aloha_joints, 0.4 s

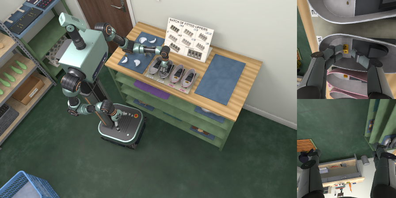R joints -21 9 140 7 -97 -67, 362 -253 166, 37 0 -93, 26 96 10, 126, tips 0 -75 146, 12 74 147, -12 74 147. L joints 11 22 84 30 -97 -103, 467 347 47, -4 -15 -99, 20 97 -15, 18, tips 0 18 146, 12 -17 147, -12 -17 147. Torso joints 876. Base. Camera 977 -771 1726, -28 42 -86, 93 35 -14
[0.197, 0.381, 1.458, 0.522, -1.702, -1.805, 0.14, 0.000, 0.018, 0.146, 0.012, -0.017, 0.147, -0.012, -0.017, 0.147, -0.365, 0.161, 2.446, 0.117, -1.697, -1.166, 1.00, 0.000, -0.075, 0.146, 0.012, 0.074, 0.147, -0.012, 0.074, 0.147, 0.876, 0.000, 0.000, 0.000]

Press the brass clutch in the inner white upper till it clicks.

[0.148, 0.270, 1.595, 0.278, -1.747, -1.771, 0.15, 0.000, 0.019, 0.146, 0.012, -0.017, 0.147, -0.012, -0.018, 0.147, -0.364, 0.159, 2.446, 0.115, -1.697, -1.168, 1.00, 0.000, -0.075, 0.146, 0.012, 0.074, 0.147, -0.012, 0.074, 0.147, 0.876, 0.000, 0.000, 0.000]
